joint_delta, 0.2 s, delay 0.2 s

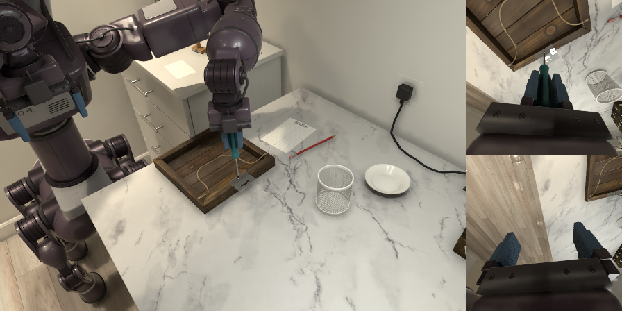R joints 130 43 -49 108 -73 115 -81, 581 13 360, 0 0 -100, 0 100 0, 94. L joints 99 97 -59 118 97 -84 11, 648 347 164, 2 0 -100, 58 81 1, 22. Torso joints 77. Camera 1215 4 694, -65 39 -66, 58 81 -10

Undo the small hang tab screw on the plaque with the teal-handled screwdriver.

R503500501499501502501500 L524496471497503500720478 T499
